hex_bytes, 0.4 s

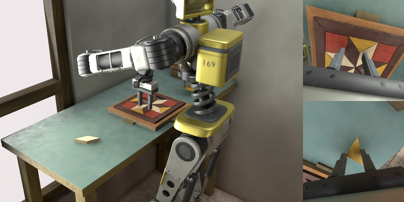R 198 731 1653, 0 100 0, 99 0 16, 37. L -22 724 1412, 0 100 0, -78 0 63, 46. Base. Camera 782, 0 45 89, 100 -1 0

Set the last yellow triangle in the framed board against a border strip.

6D05F26CD8068065B5BFCBC98807B17F481A926827800800800
